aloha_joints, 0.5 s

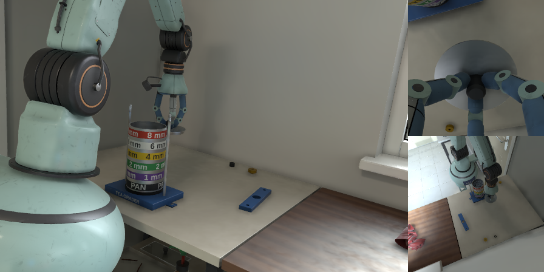R joints -6 12 116 -2 41 -32, 399 41 922, 1 0 -100, 78 63 1, 15, tips 0 -16 146, 14 8 146, -13 7 146. Torso joints 227. Base. Camera -576 -576 1168, 87 44 -23, 47 -88 10
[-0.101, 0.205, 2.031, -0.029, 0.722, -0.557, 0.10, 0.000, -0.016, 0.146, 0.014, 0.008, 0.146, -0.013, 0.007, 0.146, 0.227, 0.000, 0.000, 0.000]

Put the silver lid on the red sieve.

[-0.080, -0.121, 2.156, -0.019, 0.929, -0.725, 0.00, 0.000, -0.005, 0.140, -0.002, -0.001, 0.136, 0.003, -0.001, 0.137, 0.227, 0.000, 0.000, 0.000]
